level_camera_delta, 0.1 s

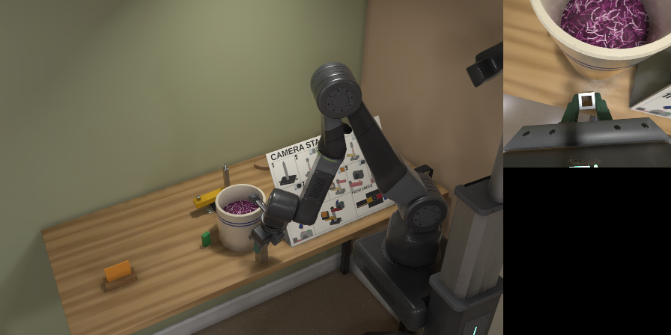R -28 1130 1134, -26 93 27, 70 -1 71, 28. Base. Camera 1191, -3 60 80, 100 5 0

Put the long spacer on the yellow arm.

R500479501500501501472 B500500500
